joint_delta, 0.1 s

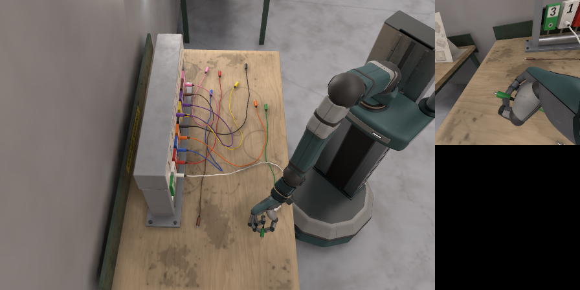R joints -2 54 110 -32 73, 666 56 71, 46 59 -66, 62 -75 -23, 2, tips 18 34 106, 18 58 108, 7 45 63. Torso joints 703. Base. Camera 1082 281 1340, -36 -40 -84, -74 67 0

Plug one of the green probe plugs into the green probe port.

R528482505526570498t500503498i501494497m500500500 B500500500
